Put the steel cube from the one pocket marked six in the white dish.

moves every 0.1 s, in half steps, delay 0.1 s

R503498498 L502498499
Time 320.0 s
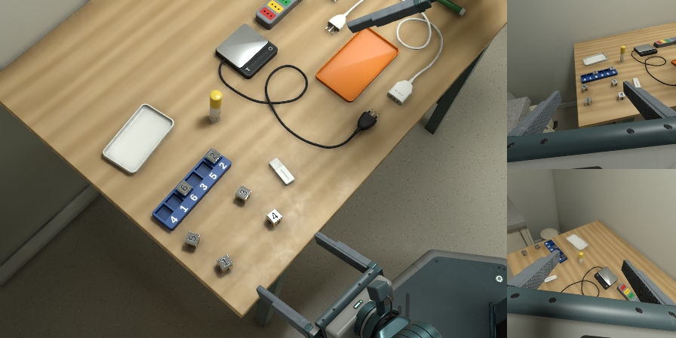C565 R547763457417556495492497600128e632776521 L525803347437547563572502570128e591836255

L495502507
L485506520500498500500
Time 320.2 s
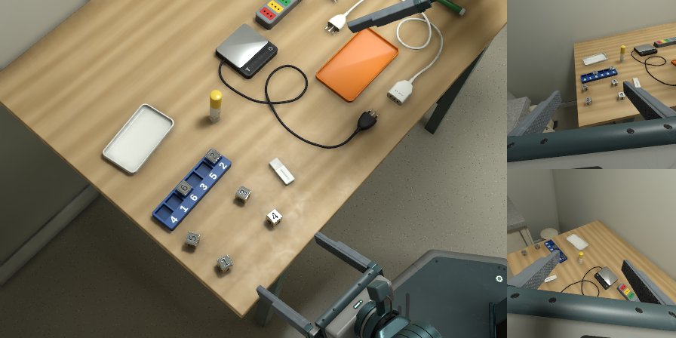C565 R547763457417556495492498600128e632776521 L525804347437547563571502570128e591836255

L465516540499496498500
L450526560498494497500
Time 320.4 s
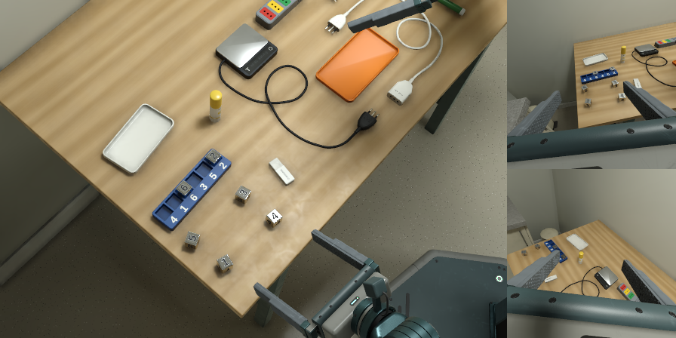C565 R547763457417556495492497600128e632776521 L522805350437547562571502571128e589837259

L437534575498494497500
L430536583498494497462
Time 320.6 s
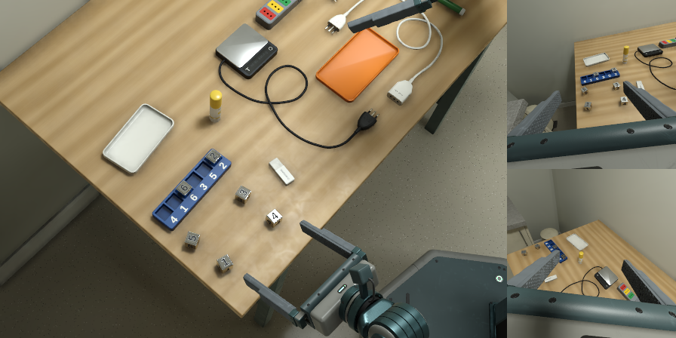C565 R547763457417556495492497600128e632776521 L516808356437548560570502572128e586838266

L429540584498494497500
L429540584499492496500
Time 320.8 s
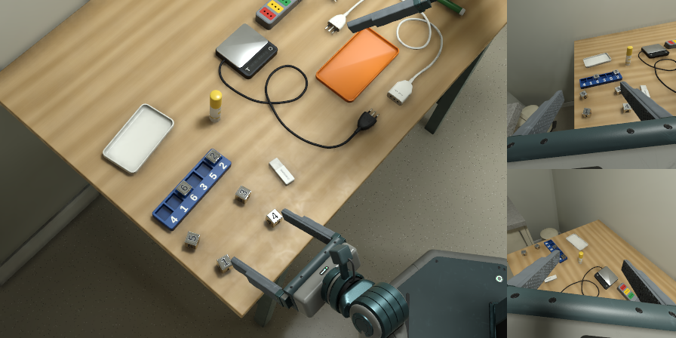C565 R547763457417556495492498600128e631776521 L510811364436550559568501573090e583838274

L429544584499492496500
L429546584498492497500
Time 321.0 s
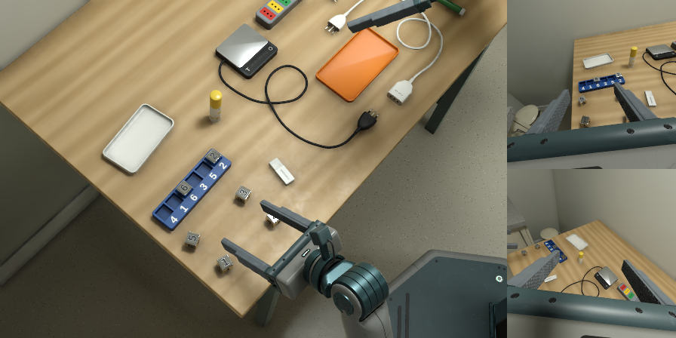C565 R547763457417556495492498600128e632776521 L503815372436551557567500575090e581839281

L428548583498492497500
L429550581498492497500
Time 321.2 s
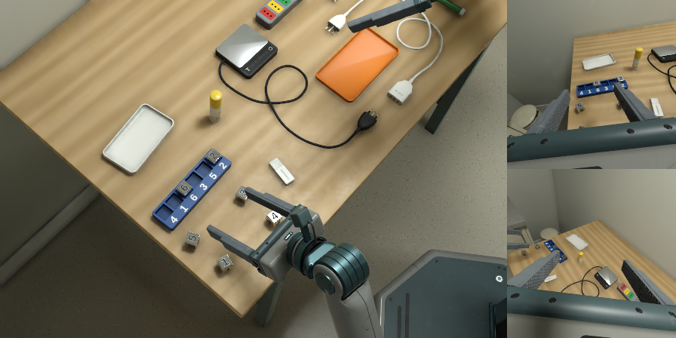C565 R547763457417556495492498600128e632776521 L498819377435552556565501576090e580839285

L432552579498492497500
L437554572499492498500
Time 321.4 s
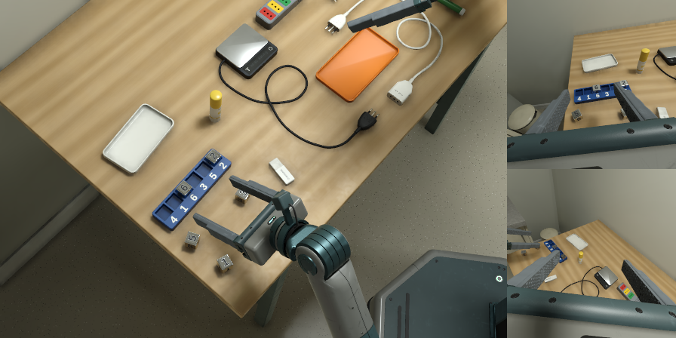C565 R547763457417556495492498600128e631776521 L490825387435554553563500577090e577837296

L449546558499494498500
L462536543
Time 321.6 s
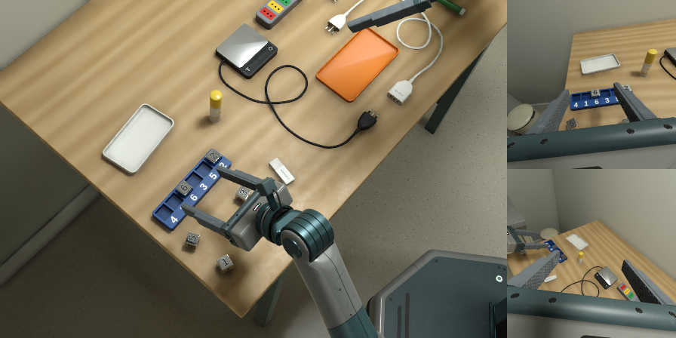C565 R547763458417556495492498600128e631776521 L484829393434555552562500579090e576837302

L479522525500496500500
hold
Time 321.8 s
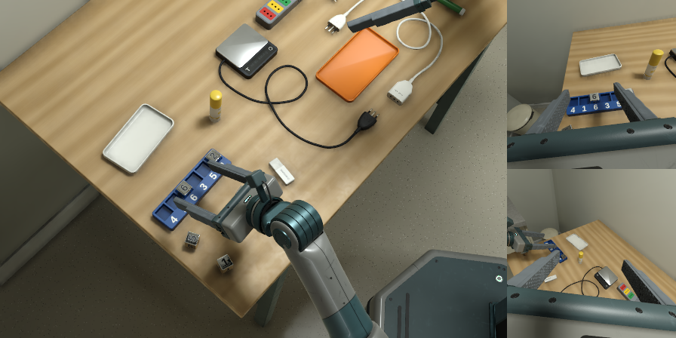C565 R547763457417556495492498600128e631776521 L482832396434555551561500579090e576836305

hold
L500498497
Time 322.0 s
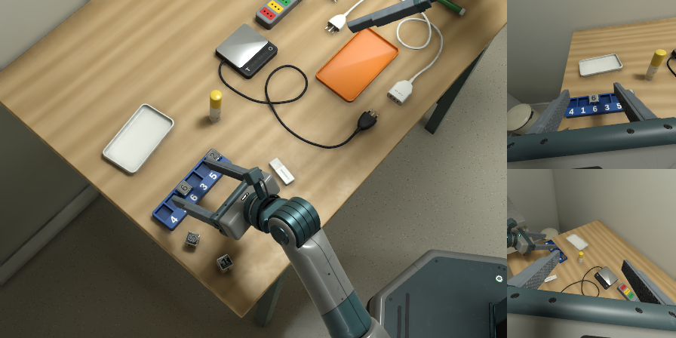C565 R547763457417556495492498600128e631776521 L481833396433555550560500580090e576836306

hold
L500498497500500500460
L496506501500502500460
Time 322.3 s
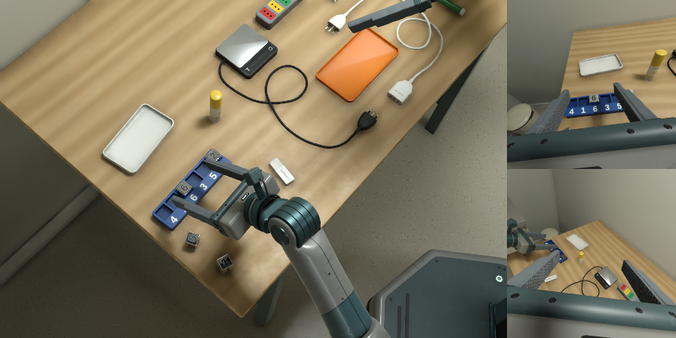C565 R547763457417556495492498600128e631776521 L481833396433555550560500580088e576836306

L488520507500502500476
L481538515
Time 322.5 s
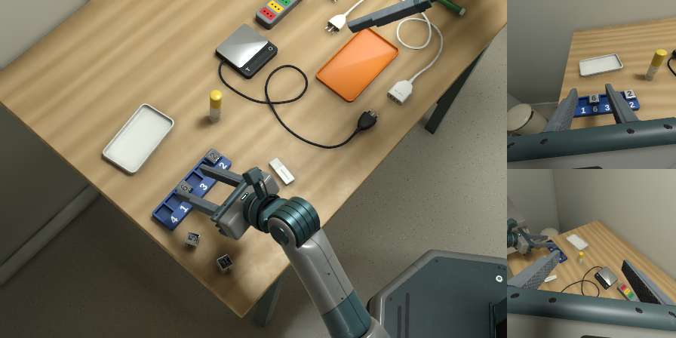C565 R547763457417556495492498600128e631776521 L481833396433555551561500580050e576836306

L473552521
L476554519502502499500
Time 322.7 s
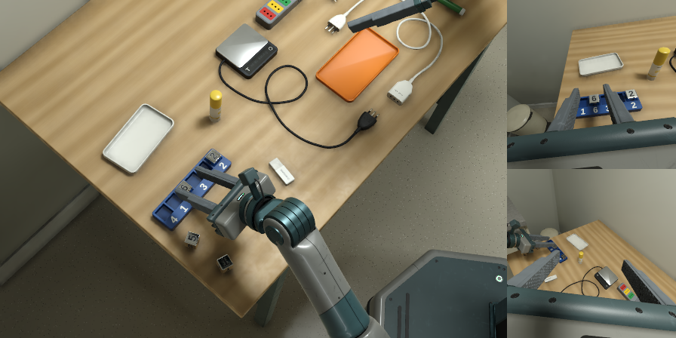C565 R547763457417556495492498600128e631776521 L479837398434555551561500579048e576836308

L484546512
L492534506
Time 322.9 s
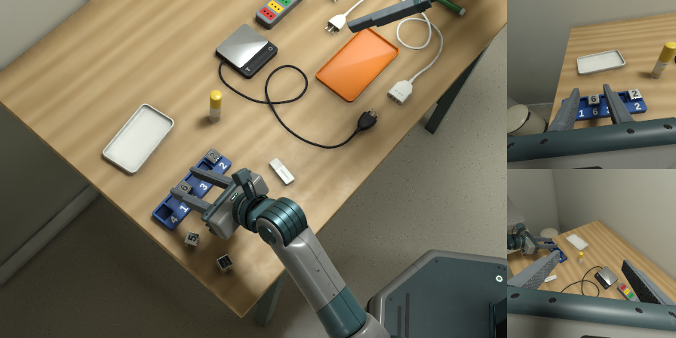C565 R547763458417556495492498600128e631776521 L476842400434555551562500579048e576836309

L497528502
L500520500
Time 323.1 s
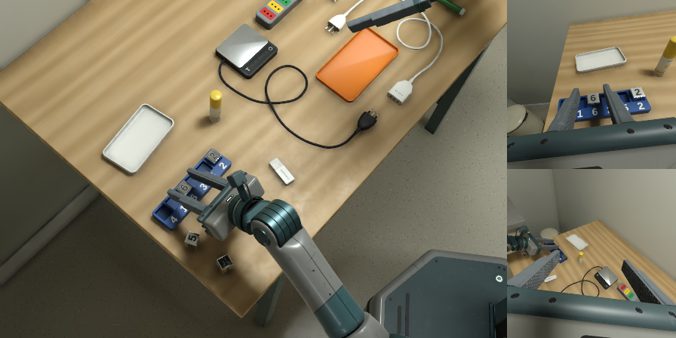C565 R547763457417556495492498600128e631776521 L475845401435555552562499579048e577837309

hold
hold
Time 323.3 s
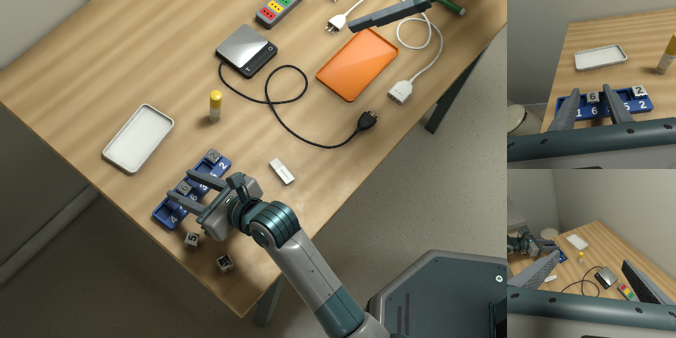C565 R547763457417556495492498600128e631776521 L475847401435555552562499579048e577837309

L503498498500500500460
L503498498500500500460
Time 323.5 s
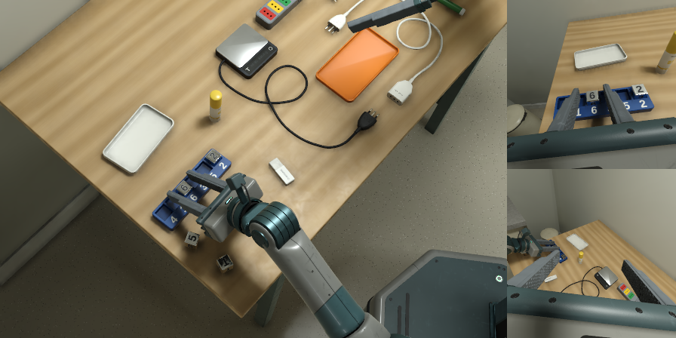C565 R547763457417556495492498600128e631776521 L475848401435555552562499579048e577837309

L502498499501500502463
hold
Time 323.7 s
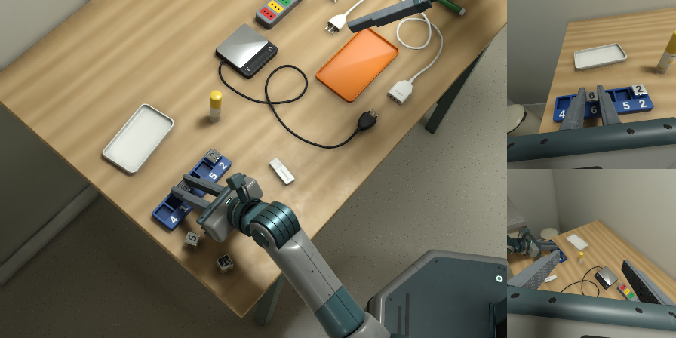C565 R547763457417556495492498600128e631776521 L475848401435555552562500579024e577837309

hold
hold
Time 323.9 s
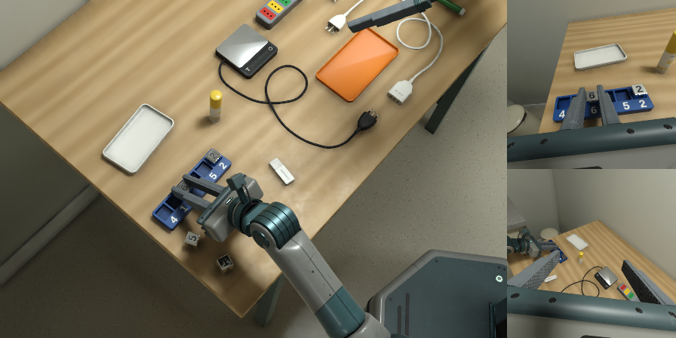C565 R547763457417556495492498600128e631776521 L475848401434555552562500579024e577838309

hold
hold
L502496496
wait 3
L503480498
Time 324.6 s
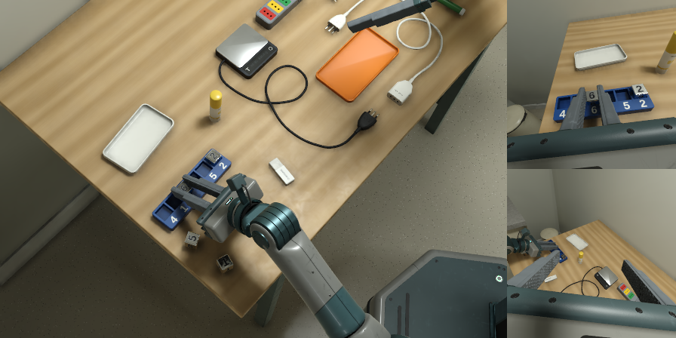C565 R547763457417556495492498600128e631776521 L475848401434555552562499579024e577838309

L500462500
L491440512
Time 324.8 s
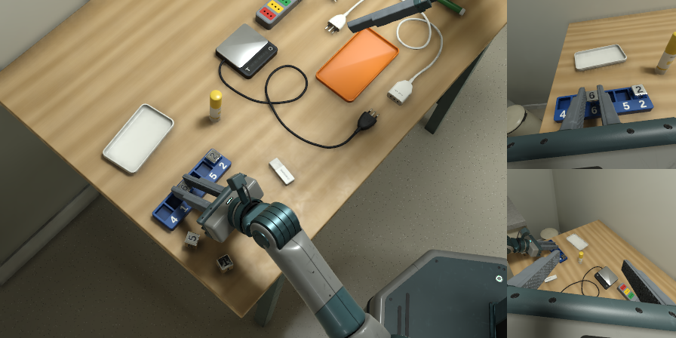C565 R547763457417556495492498600128e631776521 L475845401434554552562500579024e577837309

L477432529
L458442553
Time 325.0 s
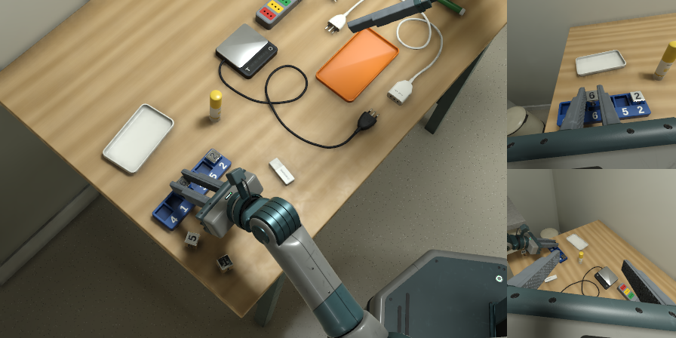C565 R547763457417556495492498600128e631776521 L473839403434554552562499579024e574834311

L443460576
L433482589e455416589
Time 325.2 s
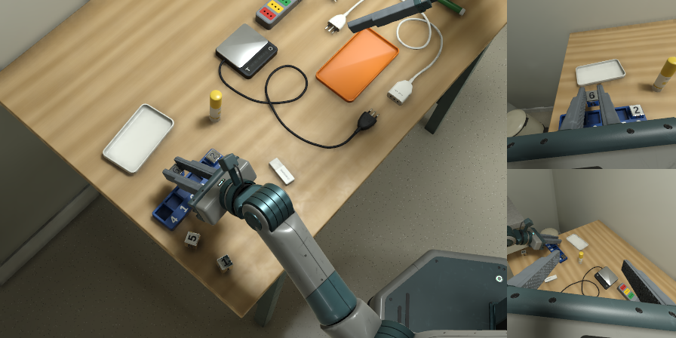C565 R547763457417556495492497600128e631776521 L468836409435555552562499578024e570828317

L431498593e450400582
L435514585e451392574
